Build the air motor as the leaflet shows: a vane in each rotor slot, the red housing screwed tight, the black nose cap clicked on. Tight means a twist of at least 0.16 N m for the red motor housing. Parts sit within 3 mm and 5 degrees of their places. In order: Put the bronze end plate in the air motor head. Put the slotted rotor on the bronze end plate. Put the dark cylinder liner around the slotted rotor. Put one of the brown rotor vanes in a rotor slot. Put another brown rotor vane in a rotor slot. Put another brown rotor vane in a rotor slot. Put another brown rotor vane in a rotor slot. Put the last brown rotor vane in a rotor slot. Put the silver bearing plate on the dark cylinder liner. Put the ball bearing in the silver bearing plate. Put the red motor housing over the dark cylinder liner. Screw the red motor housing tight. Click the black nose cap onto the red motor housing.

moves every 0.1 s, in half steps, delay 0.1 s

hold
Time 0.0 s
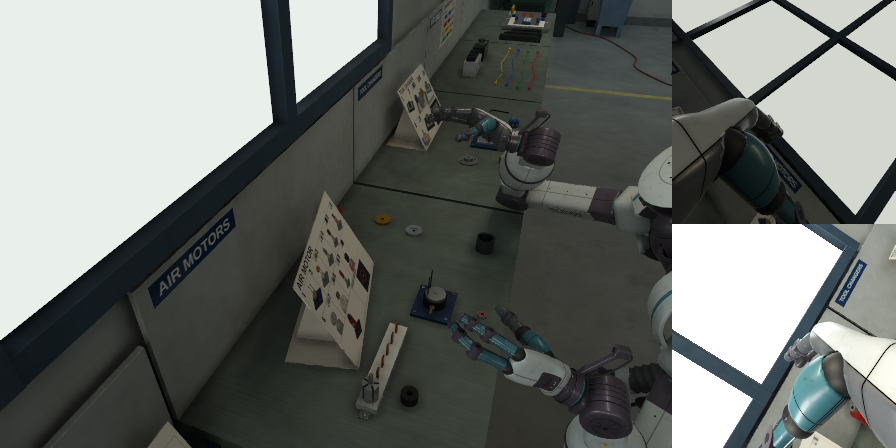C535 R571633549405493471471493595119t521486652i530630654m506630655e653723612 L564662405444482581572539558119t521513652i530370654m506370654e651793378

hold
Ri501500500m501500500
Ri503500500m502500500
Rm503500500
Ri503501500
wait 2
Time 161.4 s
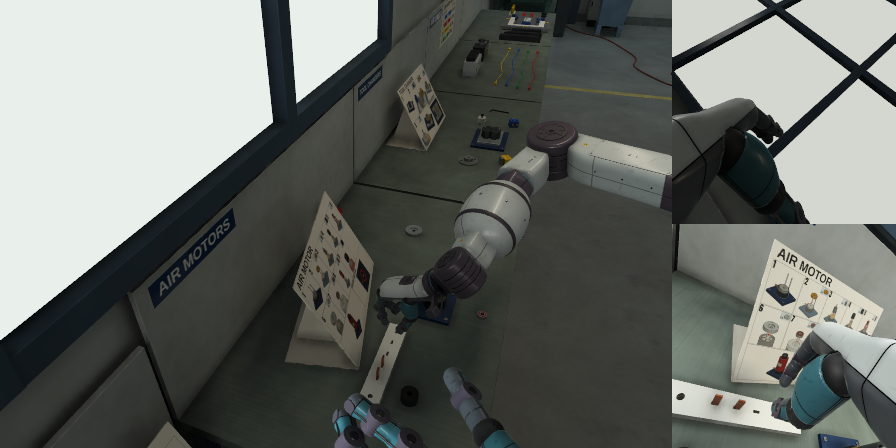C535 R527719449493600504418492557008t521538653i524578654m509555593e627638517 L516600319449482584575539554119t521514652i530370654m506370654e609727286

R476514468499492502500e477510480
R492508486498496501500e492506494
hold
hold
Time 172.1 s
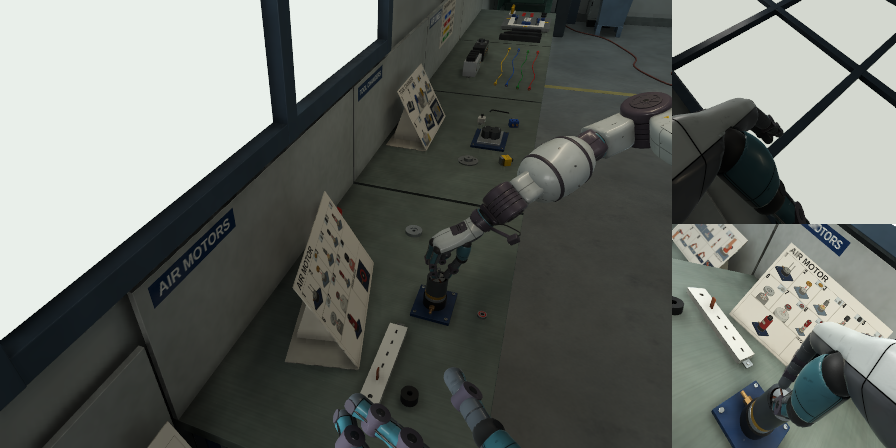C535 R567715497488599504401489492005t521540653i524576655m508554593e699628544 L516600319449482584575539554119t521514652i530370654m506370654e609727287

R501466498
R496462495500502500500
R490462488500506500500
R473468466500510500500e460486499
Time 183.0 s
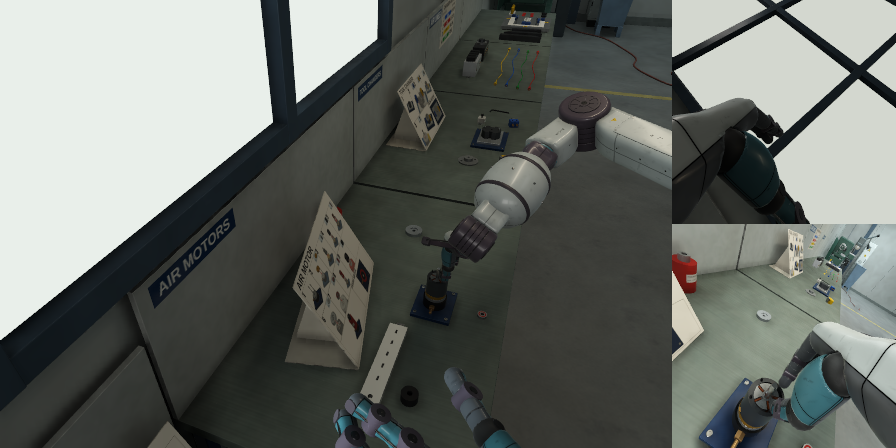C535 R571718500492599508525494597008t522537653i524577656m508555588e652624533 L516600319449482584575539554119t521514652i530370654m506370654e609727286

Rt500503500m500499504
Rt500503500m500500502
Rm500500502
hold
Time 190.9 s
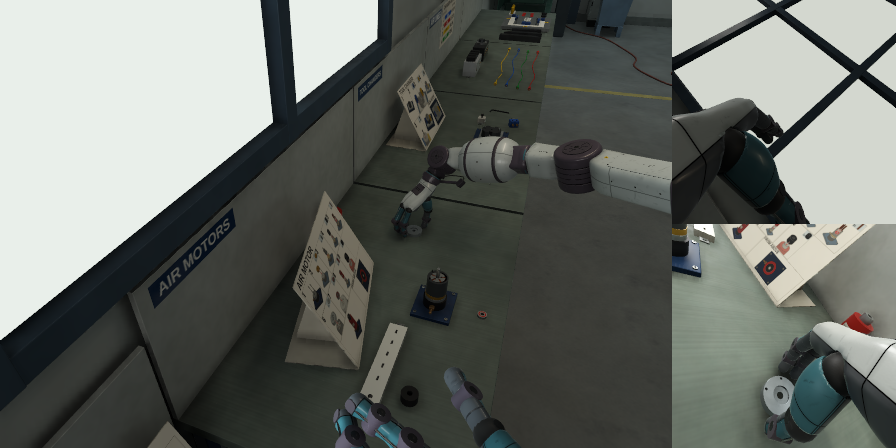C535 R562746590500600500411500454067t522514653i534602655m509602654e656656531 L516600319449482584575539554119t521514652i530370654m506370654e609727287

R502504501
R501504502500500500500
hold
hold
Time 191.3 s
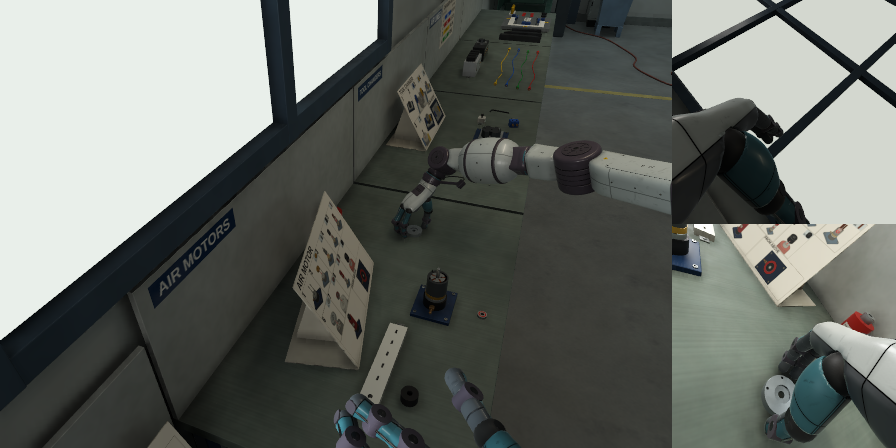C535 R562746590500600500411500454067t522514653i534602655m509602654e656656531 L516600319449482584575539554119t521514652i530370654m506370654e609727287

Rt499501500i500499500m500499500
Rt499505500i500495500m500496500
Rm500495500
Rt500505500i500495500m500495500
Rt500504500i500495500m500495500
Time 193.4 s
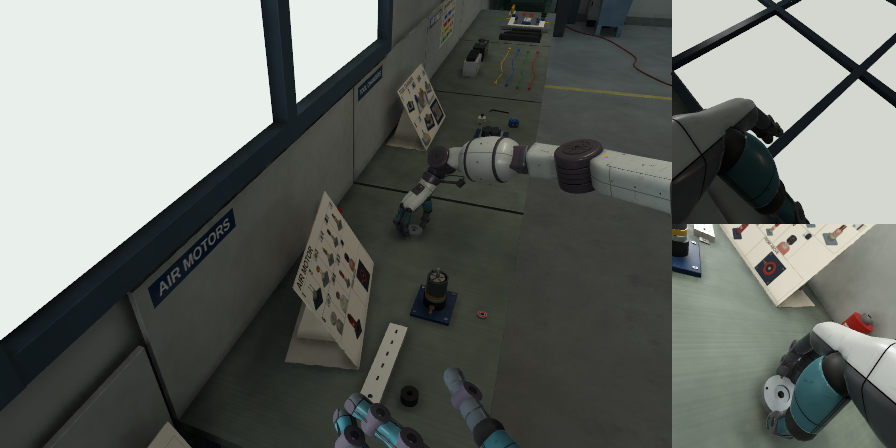C535 R562744590500600500411500454051t521520653i534592655m509591654e658654532 L516600319449482584575539554119t521514652i530370654m506370654e609727286

R501456483500514500500
R503448468501524502500e594440541
R504442451501532502500
R504444436499538502500
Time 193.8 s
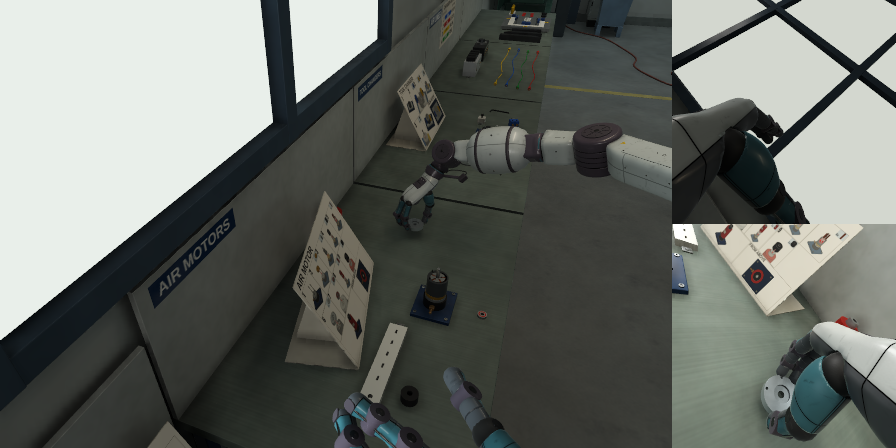C535 R562734584501600501405501469051t521520653i534592655m509591654e675643540 L516599319449482584575540554119t521514652i530370654m506370654e609727287

R502448429499540502500
R500456431499540502500
R500462437499538502500
R501468441496536501500e535448504
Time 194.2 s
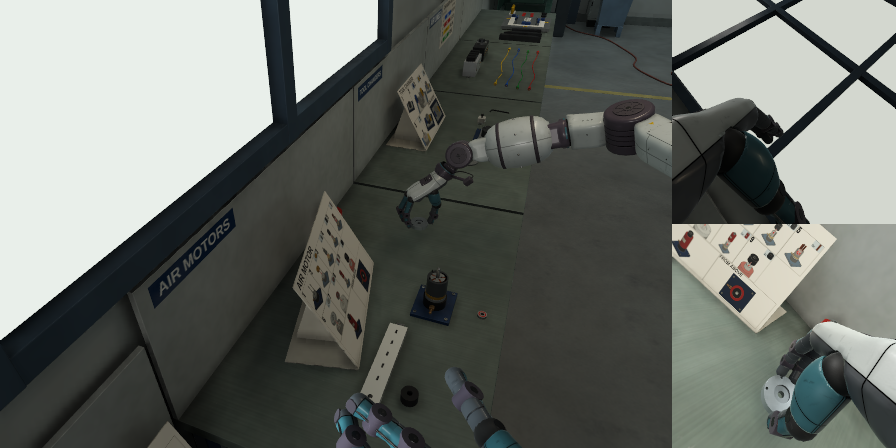C535 R563725570500600501400500497051t521520653i534592655m509591654e690631543 L516600319449482584575539554119t521514652i530370654m506370654e610727287

R502470443496536501500e526452503
R502470443498536501500e523468501
R502474443498536501500e525490501
R500472444498536501500e519502501
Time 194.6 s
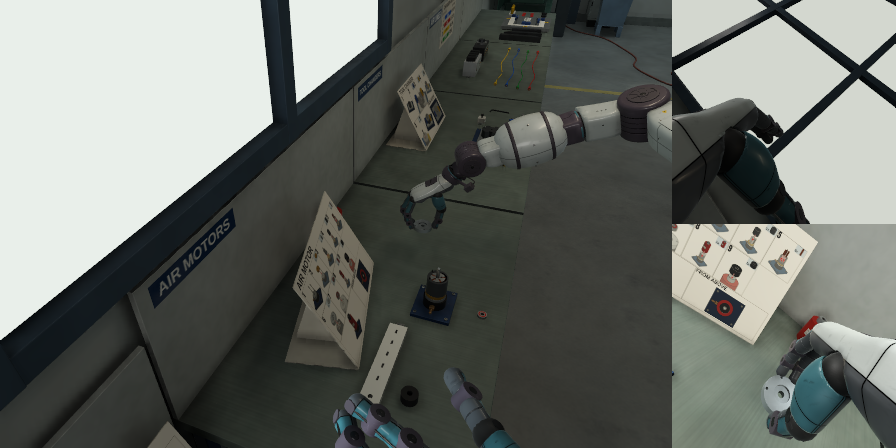C535 R563718558500600500403500523051t521520653i534592655m509591654e696624544 L516600319449482584575540554119t521514652i530370654m506370654e609727287

R501472439500540500500e513504500
R501470433500546500500e504498501
R500466423500552500500
R501466412499558498500
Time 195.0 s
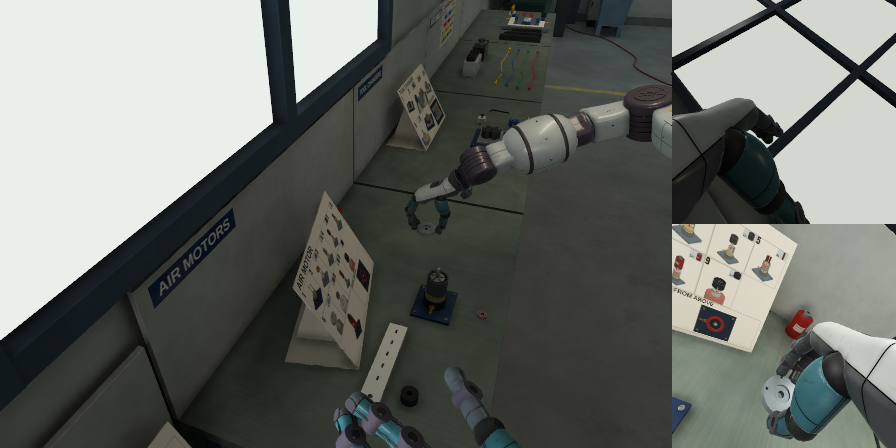C535 R564713545499600499415500553051t521520653i534592655m509591654e698624544 L516600319449482584575539554119t521514652i530370654m506370654e609727287

R500462402500562500500
R501464398499564498500e429484494
R501470391499562498500e409480489
R499474385499562496500e393480484
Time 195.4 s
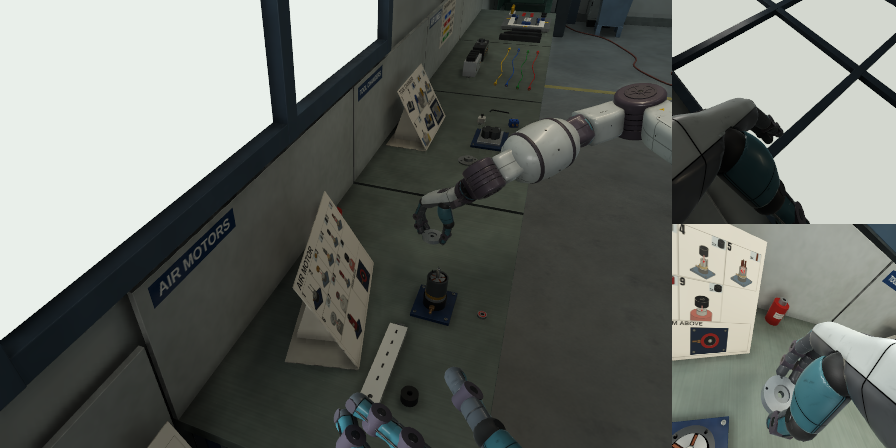C535 R565705524498600500447499585051t521520653i534592655m509591654e686622543 L516599319449482584575540554119t521514652i530370654m506370654e609727287

R502484387499558496500e387490479
R500494396499548496500e393496476
R502516416500536494500e407506475
R502534449501524496500e434514480
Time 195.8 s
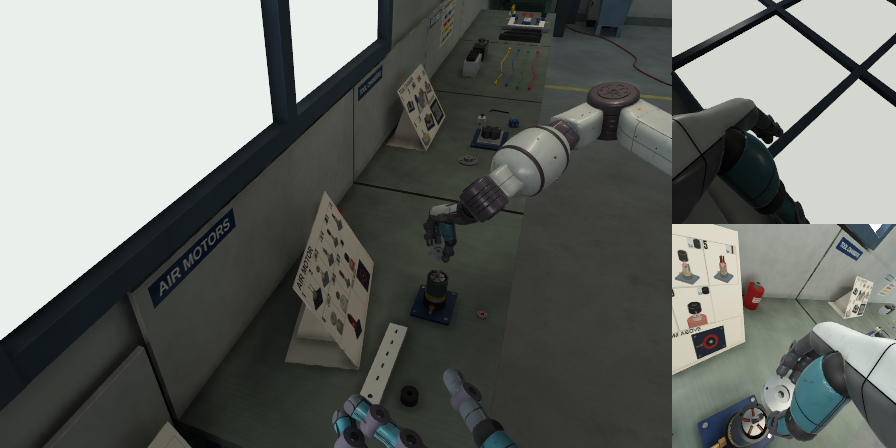C535 R566704503498600500479499598051t521520653i534592655m509591654e666621538 L516600319449482584575539554119t521513652i530370654m506370654e609727287

R501540477499514496500e461516487
hold
R500506500
hold
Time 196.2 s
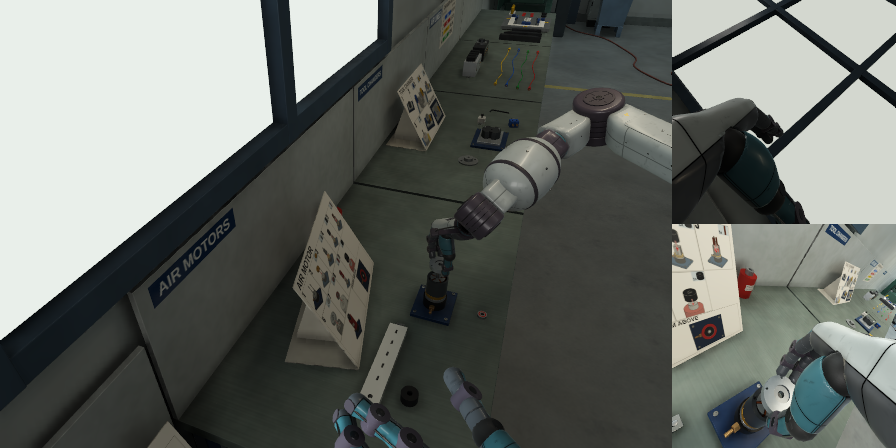C535 R566709500499600500486500599051t521520653i534592655m509591654e662623537 L516600319449482584575540554119t521514652i530370654m506370654e609727287

hold
hold
hold
R500502500501502502500
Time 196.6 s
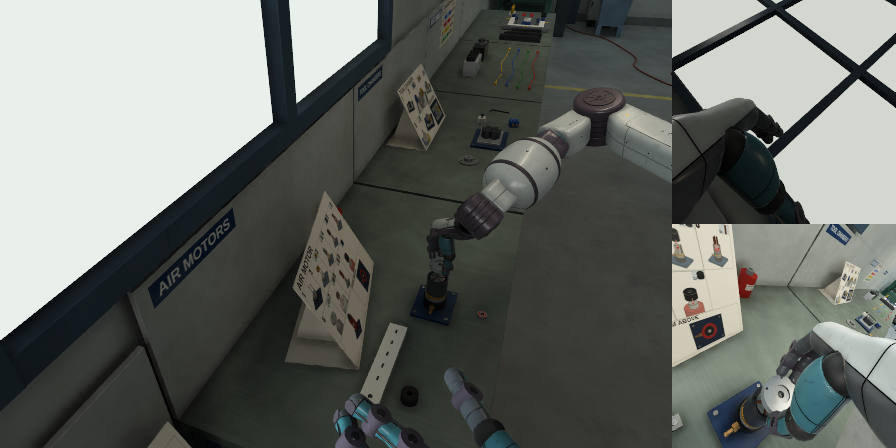C535 R566709500500600500485500599051t521520653i534592655m509591654e661623536 L516600319449482584575539554119t521514652i530370654m506370654e610727287

R500504500499504502500
R500506500
R498504501
R498504501501500502500
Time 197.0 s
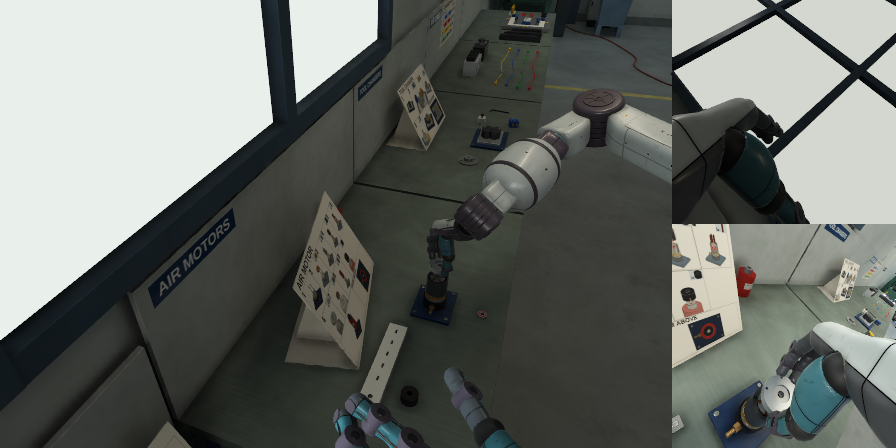C535 R566710500498600499487501599051t521520653i534592655m509591654e661624536 L516600319449482584575539554119t521514652i530370654m506370654e610727287

R500504500
R502506499
R500506500
R500508500
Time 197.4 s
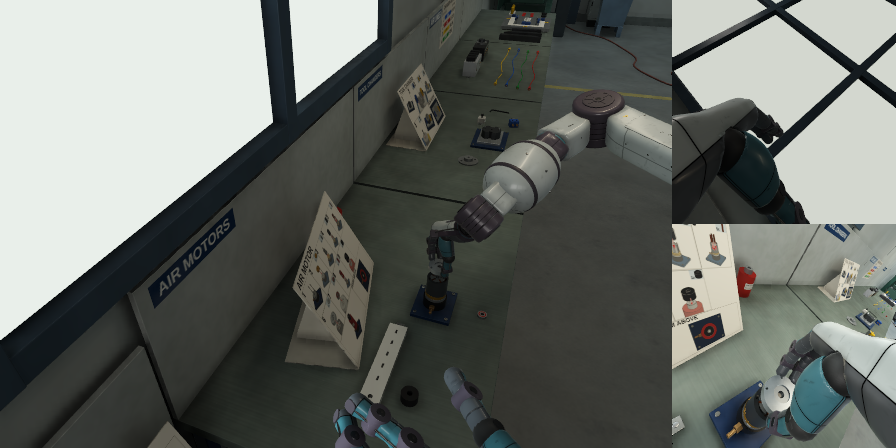C535 R566711500498600500487500599051t521520653i534592655m509591654e661624537 L516600319449482584575539554119t521514652i530370654m506370654e610727287

R500510500
R500512500
R500512500
R502512499
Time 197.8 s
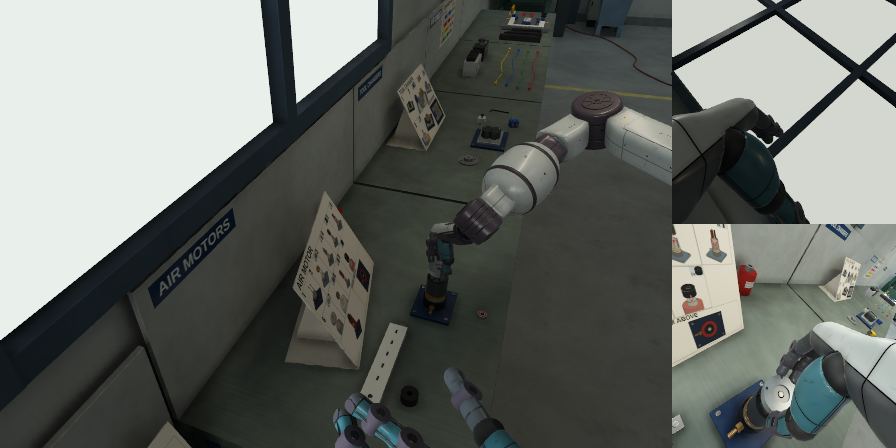C535 R566713500498600499487500599051t521520653i534592655m509591654e661626536 L516600319449482584575539554119t521514652i530370654m506370654e610727287

R502512499
R500510500
R500510500
R499510498
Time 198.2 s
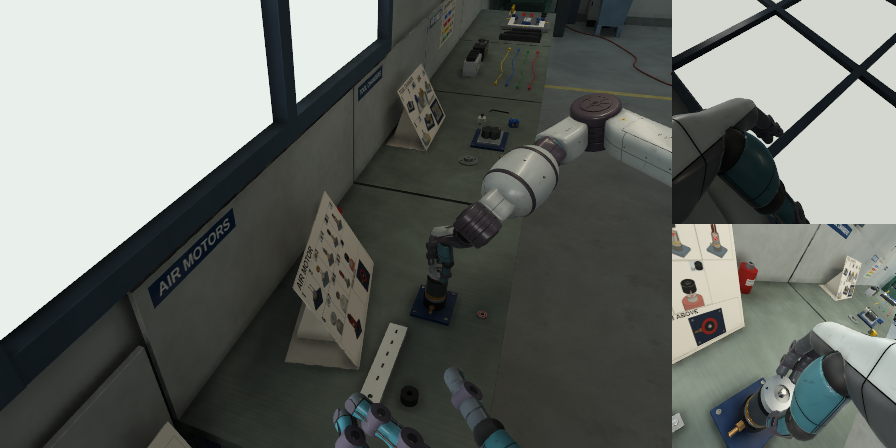C535 R566716500498600500487500599051t522520653i534592655m509591654e661627536 L516600319449482584575539554119t521514652i530370654m506370654e610727287

R499508498
R500506500
R500506500
R502506499
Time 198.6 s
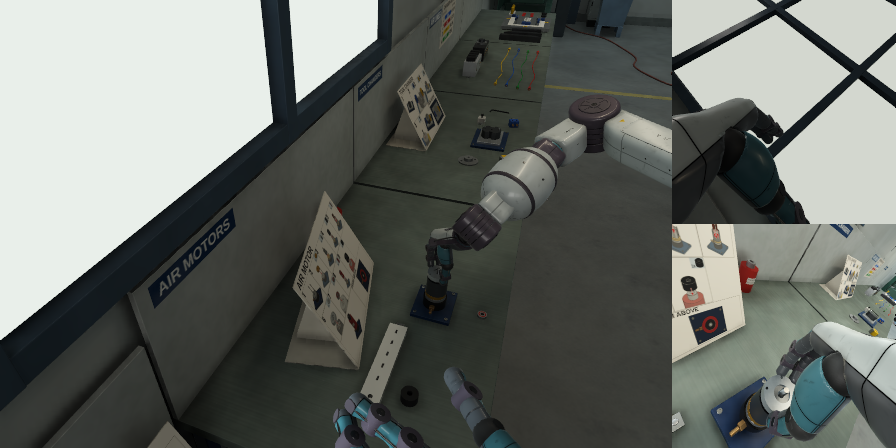C535 R566717500498600500487500599051t522520653i534592655m509591654e661628536 L516600319449482584575539554119t521514652i530370654m506370654e610727287

R500506500
R500506500
R499508498e493496498
hold
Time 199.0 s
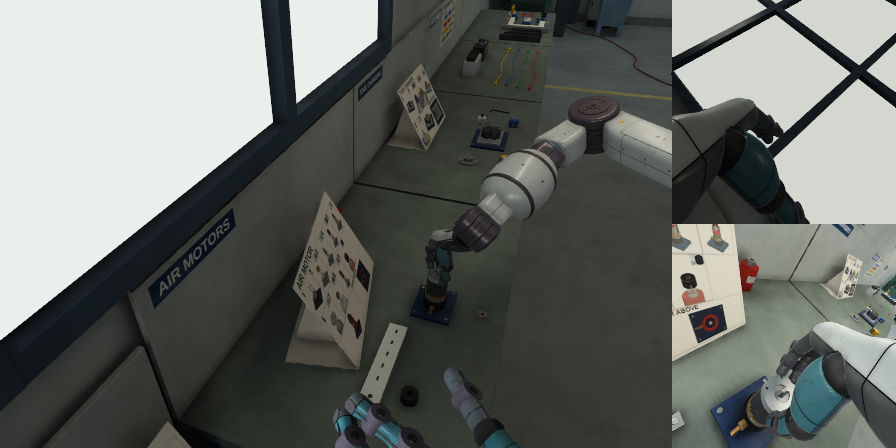C535 R566719500498600500487500599051t522520653i534592655m509591654e660628536 L516600319449482584575539554119t521514652i530370654m506370654e610727287

hold
R502500499
hold
Rt500507499
Rt500503500i500498500m500498500
Rt500499500i500501500m500501500
hold
Rt500499500i500501500m500501500
Rt500499500i500501500m500501500
Rt500497500i500503500m500503500
Rt500494500i499508500m500508500
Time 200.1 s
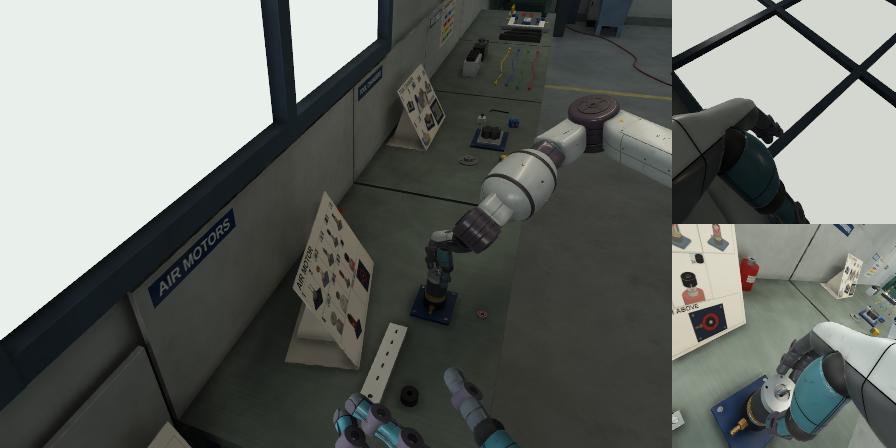C535 R566719500498600499487500599056t522518653i534595655m509594654e660627536 L516600319449482584575539554119t521514652i530370654m506370654e609727287

hold
Rt500497500
Ri500501500
hold
Rt500501500
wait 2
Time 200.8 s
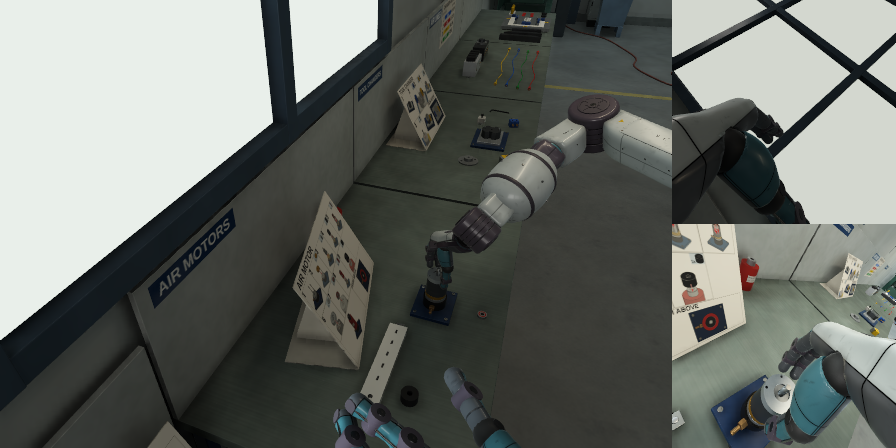C535 R566719500498600499487500599067t522514653i534602655m509601654e660627536 L516600319449482584575539554119t521514652i530370654m506370654e609727287

R500476500
R500452500
R500438500
R500448500
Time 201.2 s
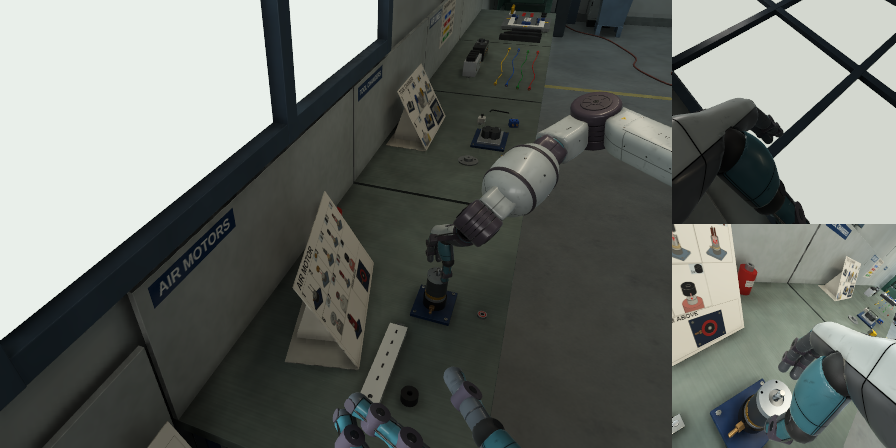C535 R566711500497600500487500599067t522514653i534602655m509601654e662625537 L516600319449482584575540554119t521514652i530370654m506370654e609727287

R499468498e500482500
hold
R500500500
hold
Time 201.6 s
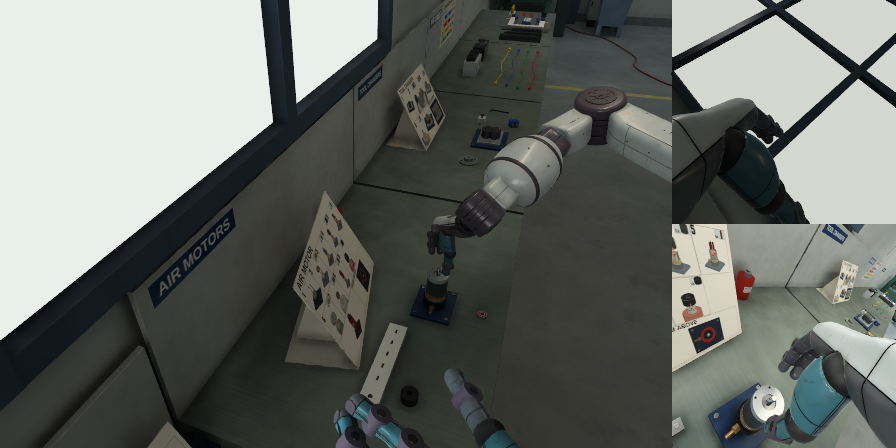C535 R566707500498600500487500599067t522514653i534602655m509601654e662622537 L516600319449482584575539554119t521514652i530370654m506370654e609727286

hold
R500500500
Rt500499500i500501500m500499500
Rt500493501i497508501m499488497
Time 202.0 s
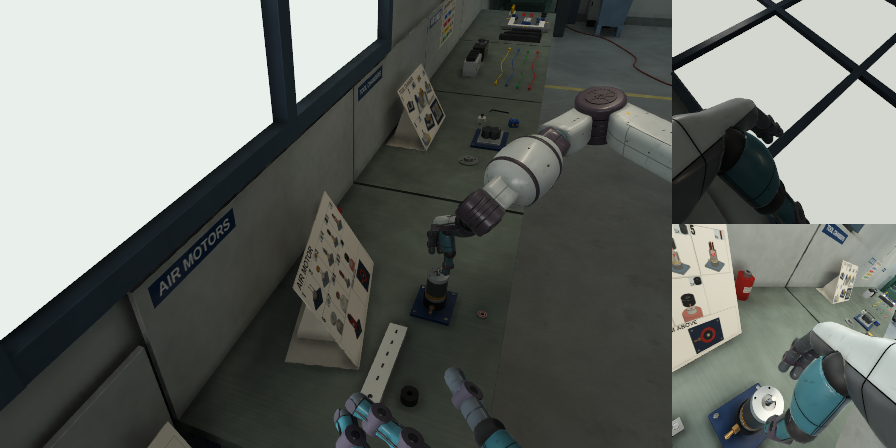C535 R566707500498600499487500599067t522514653i534602655m509601654e662622537 L516600319449482584575540554119t521514652i530370654m506370654e609727286

Rt500483501i494516501m498464475
Rt500477500i493523499m499457453
Rt500480498i493519497m500470448
Rt500488498i493510497m501489466
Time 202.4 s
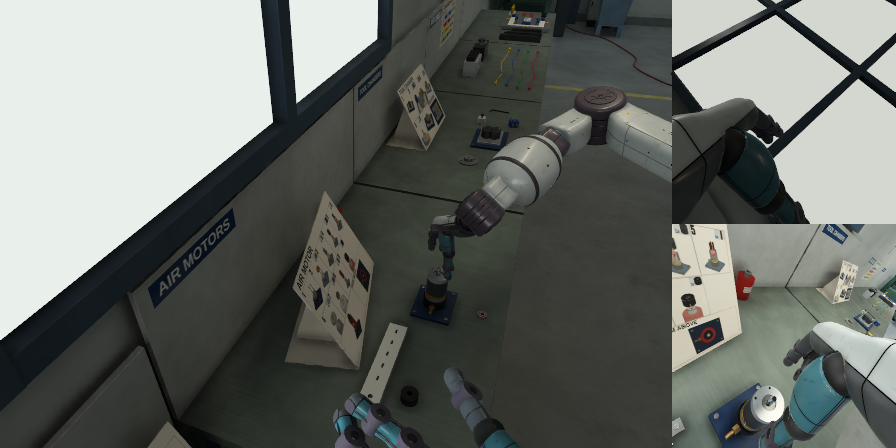C535 R566707500498600499487500599080t521491653i526627654m508557609e662622537 L516600319449482584575539554119t521514652i530370654m506370654e609727286

Rm501498487
Rm501499495
hold
R513500494500502500500t500508501i500497501m500500498
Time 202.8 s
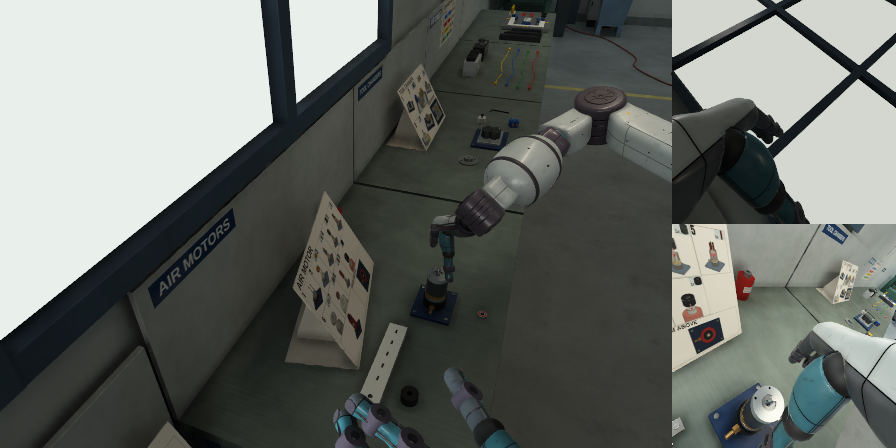C535 R566707500498600499487500599085t521486652i521629653m509554594e662622537 L516600319449482584575539554119t521514652i530370654m506370654e609727286

R535500483499506498500t500511502i500494502
R561514474499512498500t500513501i500490502
R580540466499516498500t500511500i500489501e516520504
R587566462501518498500t500510500i500490500e512530505
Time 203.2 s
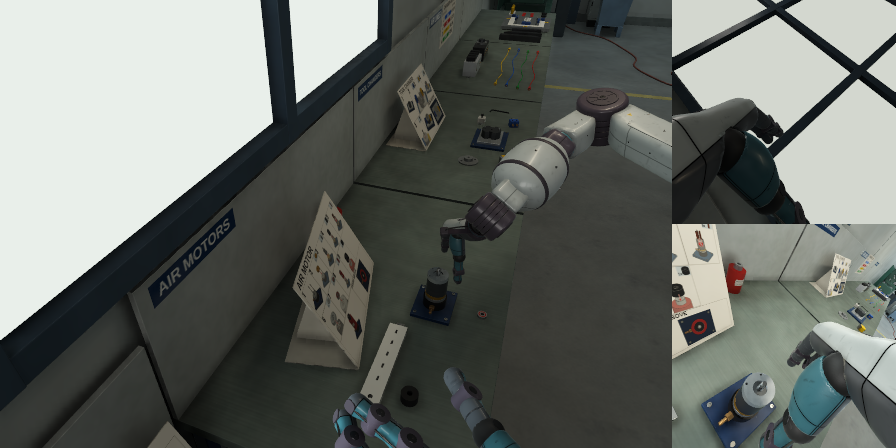C535 R577710496498600499495500600065t522501653i521618655m509554593e665625538 L516600319449482584575539554119t521514652i530370654m506370654e609727286

R587574462501520498500t500510500i500491500e504536501
R581576463499520496500t500509499i500490500e502542501
R570564469499516496500t500510493i500490497e502536499
R559554474499512496500t501511485i500491492
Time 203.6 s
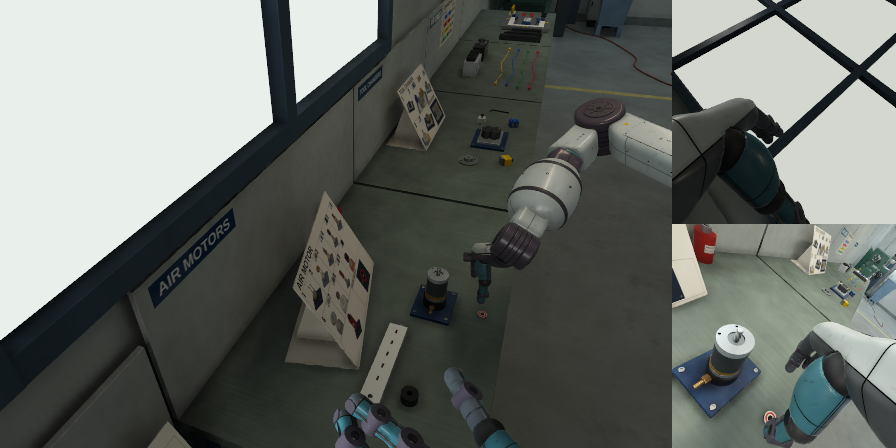C535 R594725488499600500508500600046t522514652i522605654m509554593e666633538 L516600319449482584575539553119t521514652i530370654m506370654e609727286

R546544480499510498500t502510482i501492487
R531532487499506498500i503492485
R515516494t501506493i503491488
Rt500506498i502491494
